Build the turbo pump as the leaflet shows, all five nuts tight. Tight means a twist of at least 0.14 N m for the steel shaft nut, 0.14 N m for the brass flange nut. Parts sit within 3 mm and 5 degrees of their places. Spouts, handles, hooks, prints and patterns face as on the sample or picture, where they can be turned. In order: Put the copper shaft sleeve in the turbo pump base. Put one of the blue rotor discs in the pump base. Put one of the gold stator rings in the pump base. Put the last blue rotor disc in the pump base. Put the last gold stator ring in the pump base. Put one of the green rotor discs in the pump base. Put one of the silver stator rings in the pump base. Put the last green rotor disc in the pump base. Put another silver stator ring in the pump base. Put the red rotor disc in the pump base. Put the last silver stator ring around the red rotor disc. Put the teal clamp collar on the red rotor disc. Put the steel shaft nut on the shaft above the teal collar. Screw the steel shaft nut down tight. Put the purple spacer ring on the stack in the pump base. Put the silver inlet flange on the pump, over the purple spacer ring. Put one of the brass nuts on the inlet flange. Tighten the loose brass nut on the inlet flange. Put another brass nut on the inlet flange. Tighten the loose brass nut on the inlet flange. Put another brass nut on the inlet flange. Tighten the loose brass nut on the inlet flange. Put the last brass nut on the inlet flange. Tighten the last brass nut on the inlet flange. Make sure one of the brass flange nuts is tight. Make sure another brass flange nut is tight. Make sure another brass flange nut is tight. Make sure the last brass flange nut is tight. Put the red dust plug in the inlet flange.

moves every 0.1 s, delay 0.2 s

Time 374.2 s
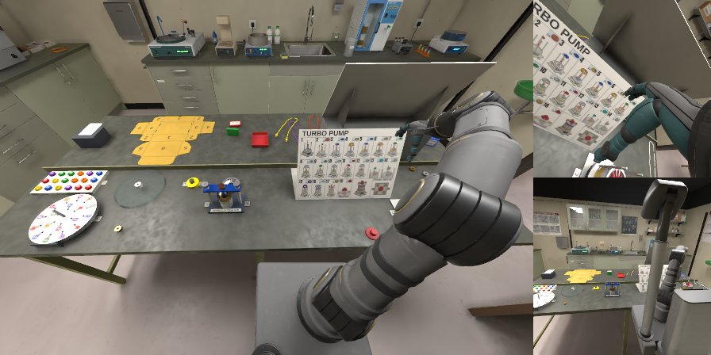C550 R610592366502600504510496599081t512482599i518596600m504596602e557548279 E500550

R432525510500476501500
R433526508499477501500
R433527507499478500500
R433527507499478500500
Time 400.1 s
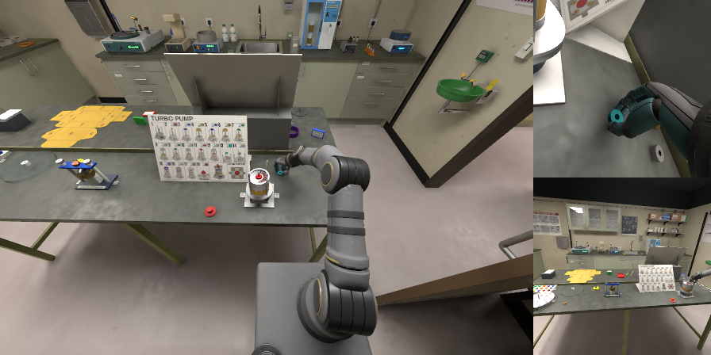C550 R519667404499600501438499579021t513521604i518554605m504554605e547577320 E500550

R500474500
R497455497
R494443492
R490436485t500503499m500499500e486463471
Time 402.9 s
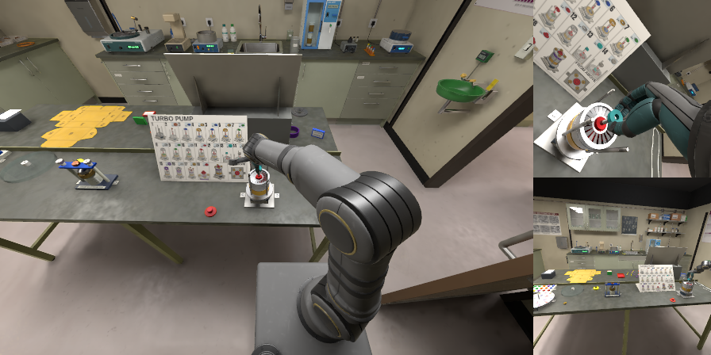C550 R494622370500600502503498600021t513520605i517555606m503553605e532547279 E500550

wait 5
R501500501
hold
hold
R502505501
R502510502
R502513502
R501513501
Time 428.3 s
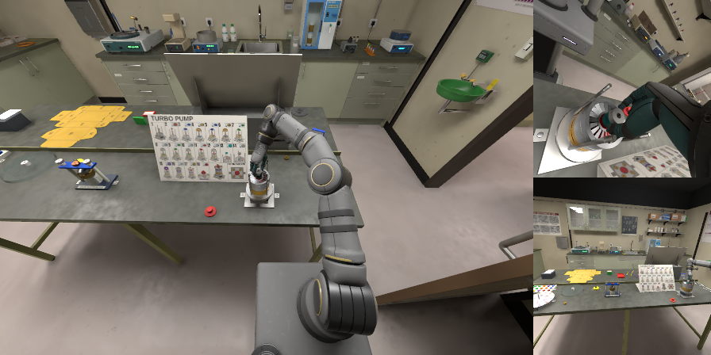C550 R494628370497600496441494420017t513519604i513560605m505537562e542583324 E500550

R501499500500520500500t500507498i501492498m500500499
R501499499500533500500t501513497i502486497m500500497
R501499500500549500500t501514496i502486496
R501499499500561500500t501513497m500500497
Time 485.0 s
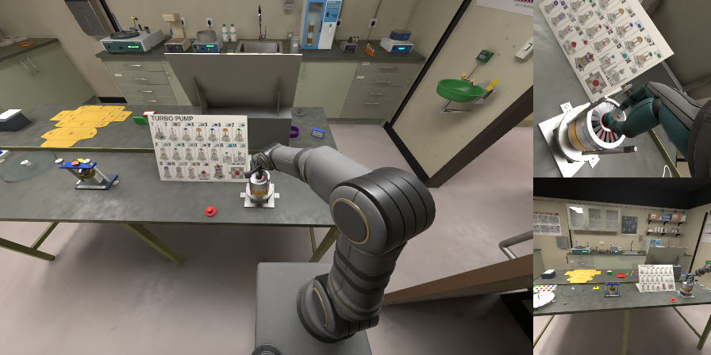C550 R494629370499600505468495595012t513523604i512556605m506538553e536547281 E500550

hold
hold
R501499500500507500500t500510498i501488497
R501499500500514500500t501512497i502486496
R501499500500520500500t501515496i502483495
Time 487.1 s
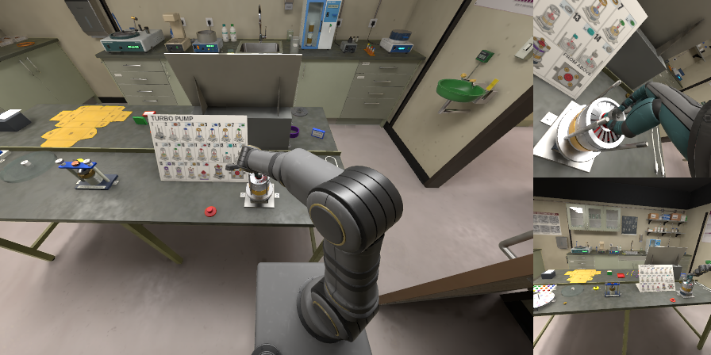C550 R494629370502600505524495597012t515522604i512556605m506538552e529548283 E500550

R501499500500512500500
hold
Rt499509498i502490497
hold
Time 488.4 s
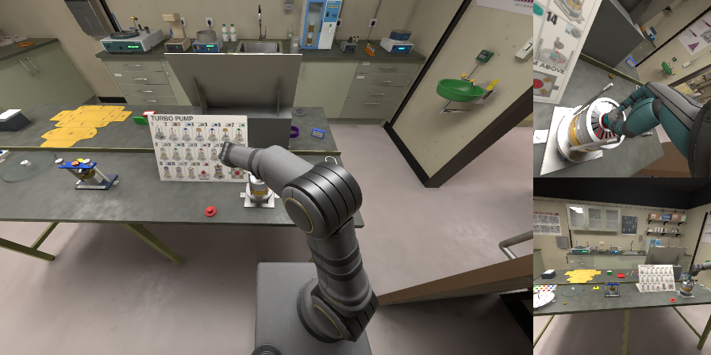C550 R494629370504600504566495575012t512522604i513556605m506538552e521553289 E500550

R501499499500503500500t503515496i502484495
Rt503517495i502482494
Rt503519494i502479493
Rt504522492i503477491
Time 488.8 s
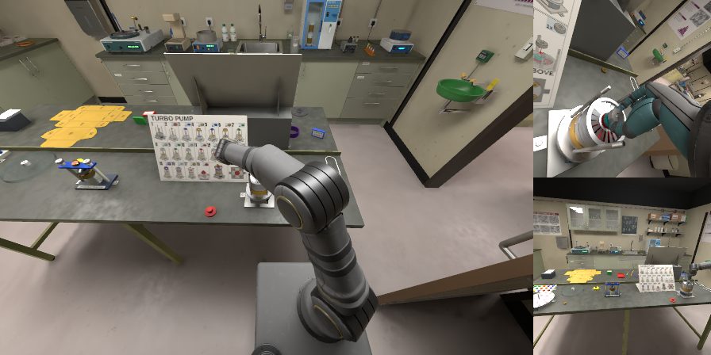C550 R494629370504600503575495566012t512522604i514556605m506538552e519554291 E500550

R501499499500504500500
R501499499500510500500
R500499501500516500500t504519494i497480492
R500499502500519500500t505521493i495478490
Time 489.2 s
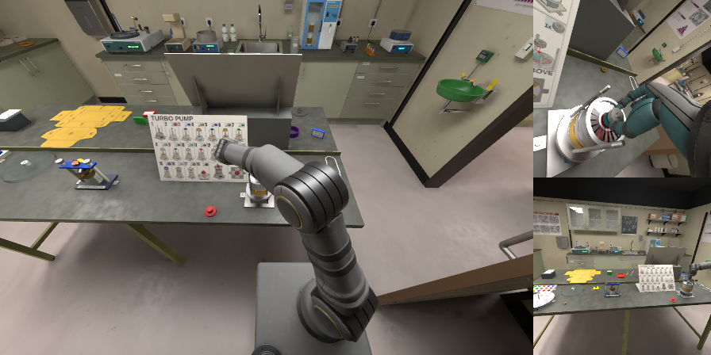C550 R494629369505600503576495565011t512523604i519555606m506538552e519555291 E500550

R500499501500517501500t507521493
Rt508519494i499480492
R501499499500505500500t508522492i502478491
hold
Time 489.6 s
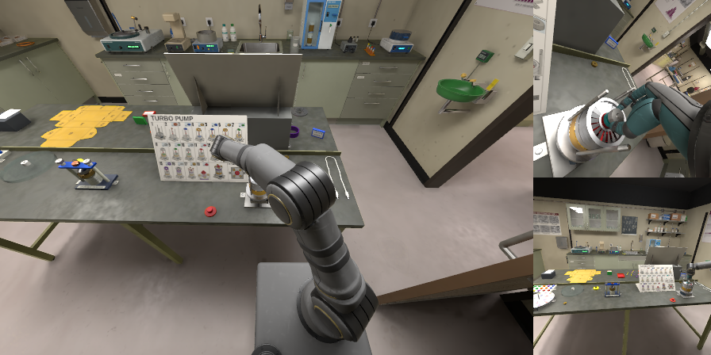C550 R494629370505600502587495549011t511523604i514555605m506538552e516558294 E500550

hold
Rt505522492
R501499499500501500500
R501499499500507500500
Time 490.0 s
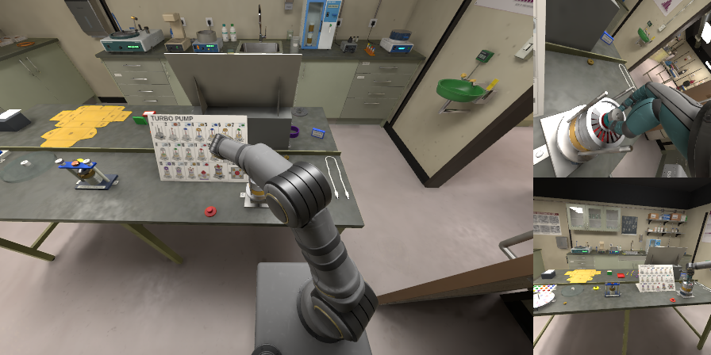C550 R494629370505600502589495545011t513523604i512555605m506538552e515559295 E500550

R501499499500514500500
R501499500500519500500
R501499500500520500500
R501499500500515500500
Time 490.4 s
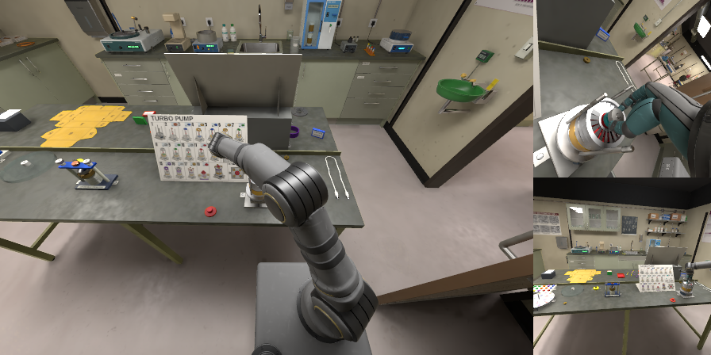C550 R494629370505600501592495538011t513523604i513555605m506538552e514560296 E500550

R501499499
hold
hold
R501499499500505500500
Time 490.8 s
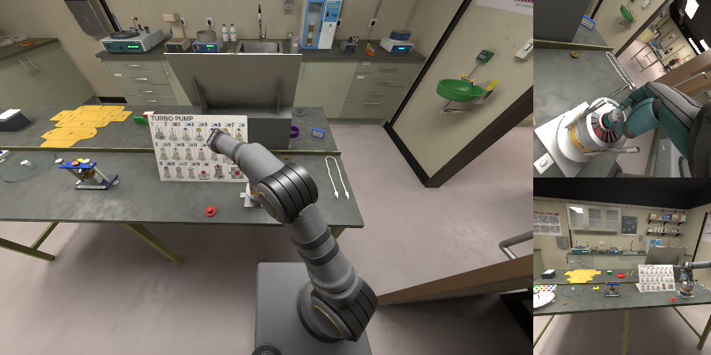C550 R494629370505600501597495523011t512523604i514555605m506538552e512564299 E500550

R501499499500509500500
R501499499500513500500
R501499499500513500500
R501499499500510500500
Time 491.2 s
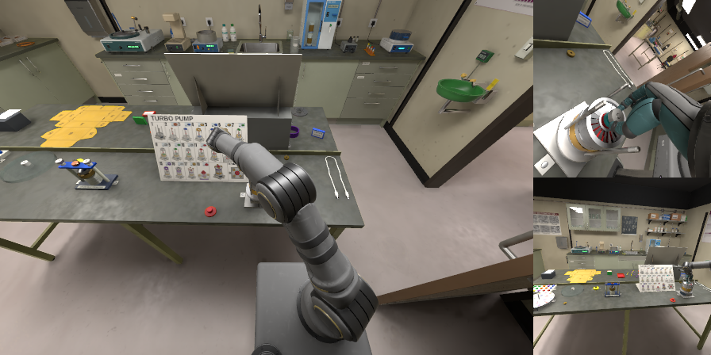C550 R494629370505600500598495518011t512523604i514555605m506538552e511564300 E500550

hold
R501499499t509522492
hold
hold
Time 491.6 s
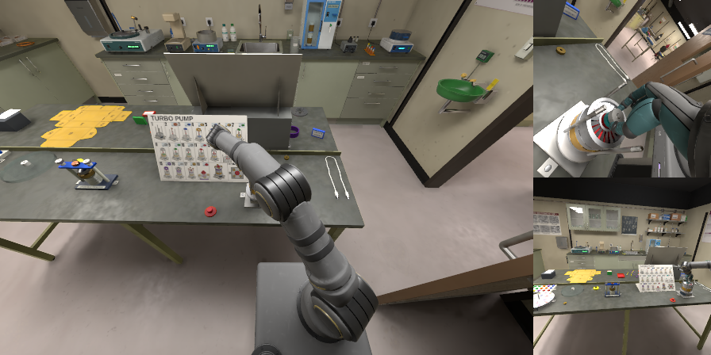C550 R494629370506600500600494508011t511522604i514555605m506538552e510567302 E500550

R501499499500505500500
R501499499500509500500
R501499499500513500500
R501499500500513500500
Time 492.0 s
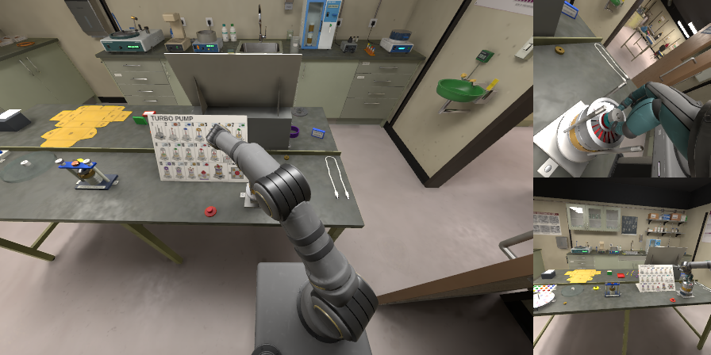C550 R494629370506600500600494505012t511522604i514555605m506538552e510567302 E500550

R501499499500510500500
hold
R501499499t510522492
hold
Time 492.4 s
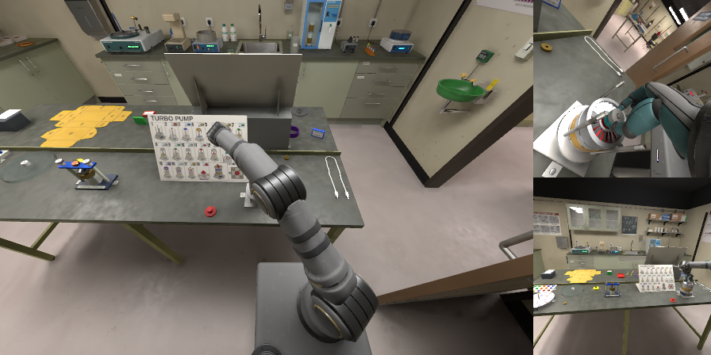C550 R494629370506600499600494493012t511522604i514555605m506538552e509571305 E500550

hold
R501499499500505501500
R500499498500510501500
R500499498500513500500
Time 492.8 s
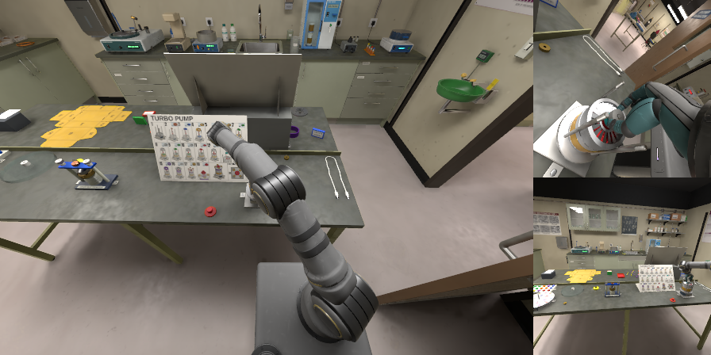C550 R494629370506600499600494492010t516523604i514555605m506538552e508571305 E500550

R500499498500513500500
R500499498500510500500
hold
Rt504520493
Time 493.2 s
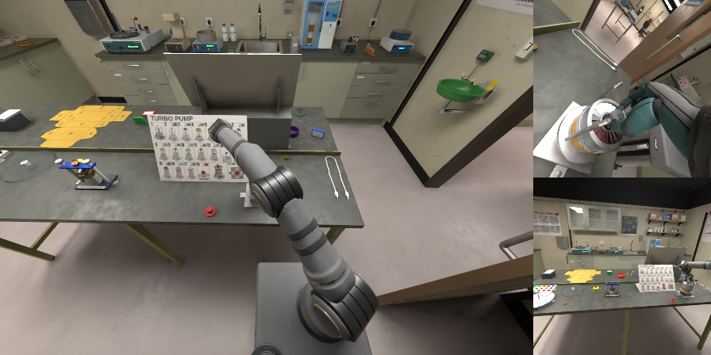C550 R494629370505600499598495479010t516523604i514554605m506538552e508575307 E500550

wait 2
Rt502511497i500489497
Rt501500500i500500501
Rt500499500i500501500
Rt500499500i500501500
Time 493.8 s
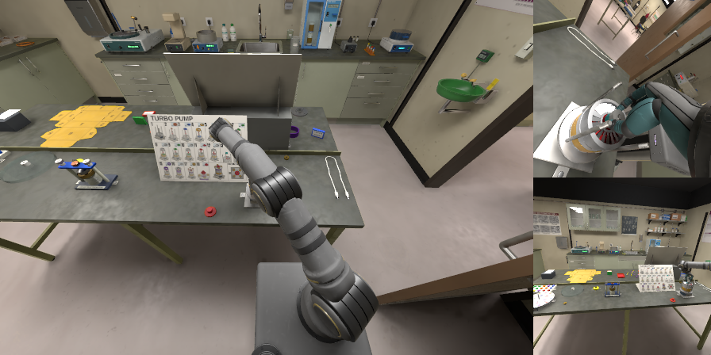C550 R494629370505600499597495476011t515523604i514555605m506538552e508576308 E500550

Rt500498500i500501499
Rt500498500i500501500
R501499500t499495500i500504499m500499504
Rt498496500i499505499m500498506
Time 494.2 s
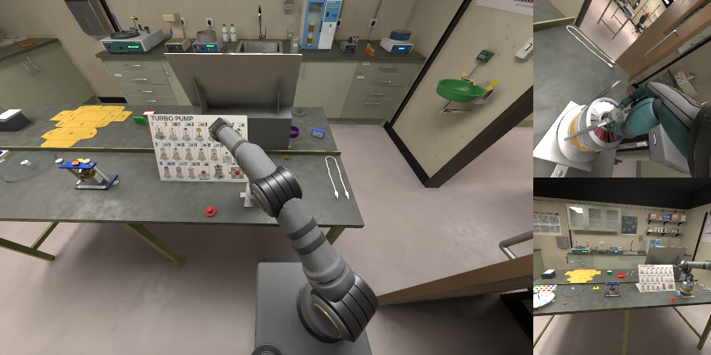C550 R494629370505600498597495476015t515521604i514558606m506538552e508576308 E500550

Ri499503500m500498506
Rm499500505
Rm499501504
Ri499500500m500501503
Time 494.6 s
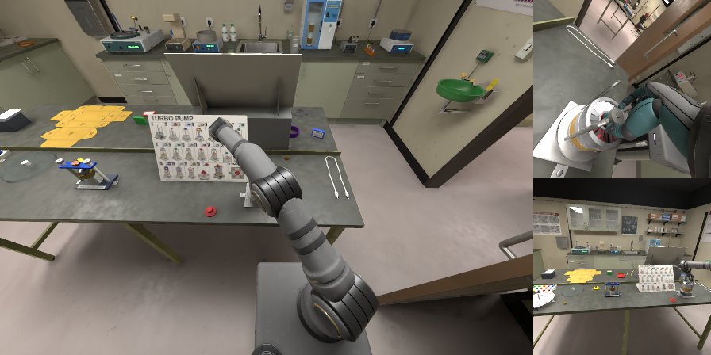C550 R494629370505600498597495476020t514517604i514563605m506536558e508576308 E500550

Rt499500501m500500502
R501499500500499500500
R501499500500497500500m500500501
R501500500500494500500
R501500500500485500500
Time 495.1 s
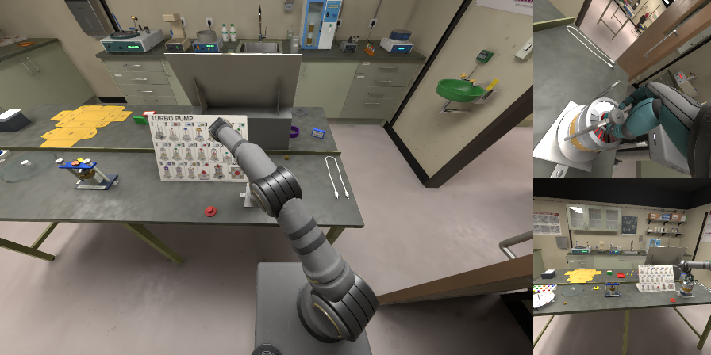C550 R494629370505600498597495476021t513516605i513563605m505536562e508576308 E500550

R501500500500471500500
R501499500500455500500
R501499500500440500500
R501499499500430501500
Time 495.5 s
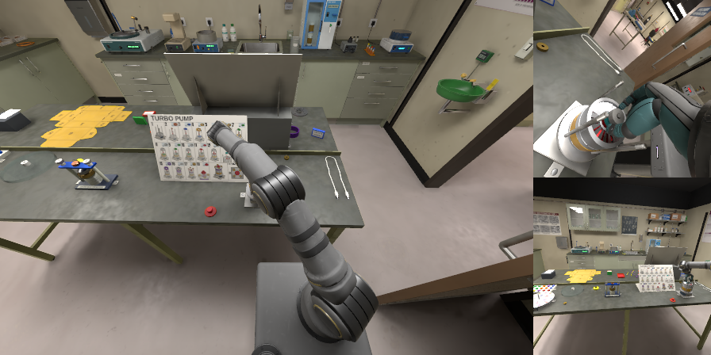C550 R494629370505600499600495496021t513516605i513563605m505537562e508572305 E500550

R501499499500425501500
R501499498500423500500
R501500498500423500500
R501500498500428500500
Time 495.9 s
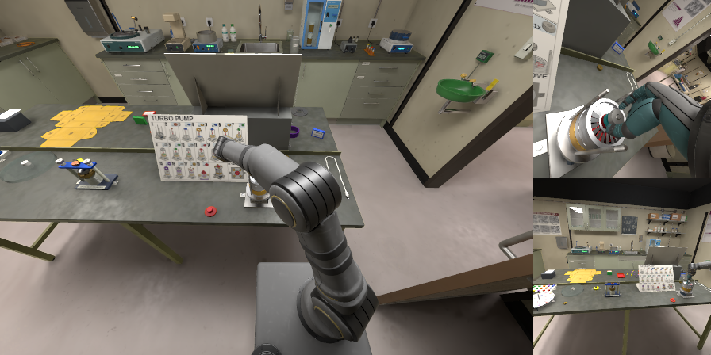C550 R494628370504600503574495568021t513516605i513563605m505537562e517556292 E500550

R501501498500438501500
R501500500500448501500
R501500501500455501500e525496500
R502500502500459500500
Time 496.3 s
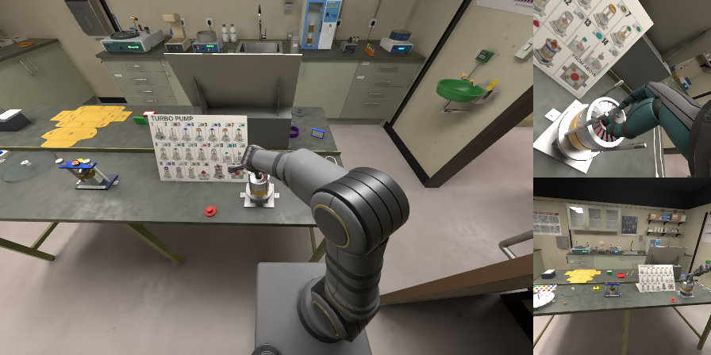C550 R494629369501600505503495600021t513516605i513563605m505537562e530547282 E500550

R502499502500461500500
R502499502500462501500
R501499502500462501500e535508521
R500499502500459502500
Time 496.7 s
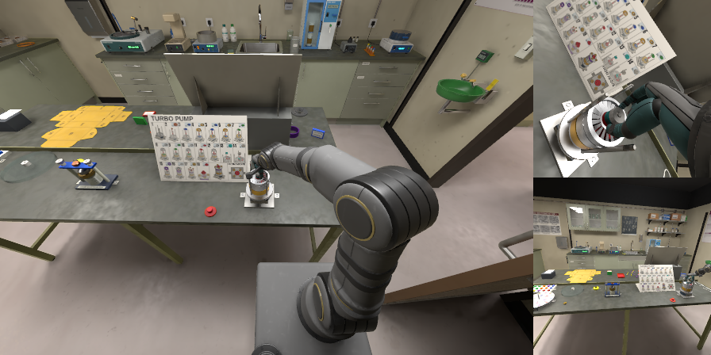C550 R494629369500600504457496590021t513516605i513563605m505537562e538547282 E500550

R500498501500456502500
R501497501501464502500
hold
hold
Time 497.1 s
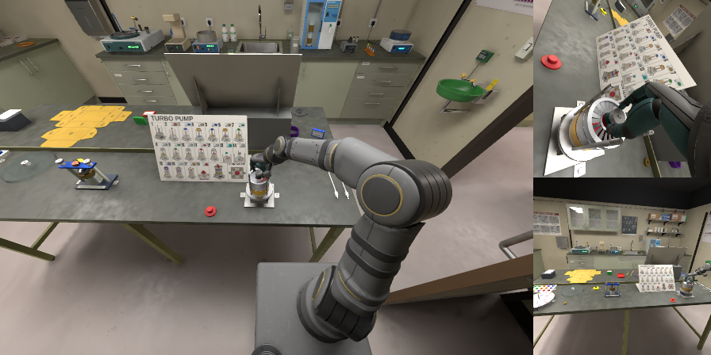C550 R494629369497600503422496562021t513516605i513563605m505537562e550550290 E500550

hold
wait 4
R500500501
hold
hold
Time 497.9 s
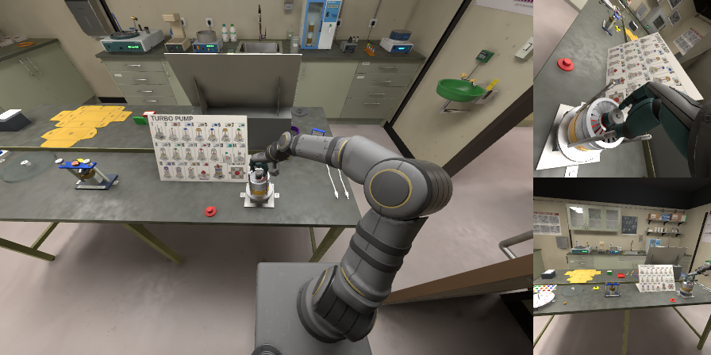C550 R494629370496600504415494552021t513516605i513563605m505537562e555553294 E500550

R500500500
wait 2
Rt500506500i500495500
R501500500i500490500
Rt500506500i500495500
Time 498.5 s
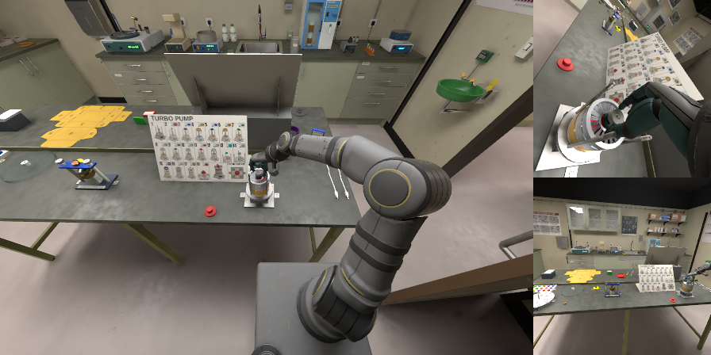C550 R494629370496600504415494552020t513517605i513563605m505537562e555553294 E500550

Rt500501500i500494500
Rt500508498i501493498
Rt501517495i502484495m500500497
Rt502525491i504477491
Ri504477491
Rt503525491i505476490m500500497
Rt503524491
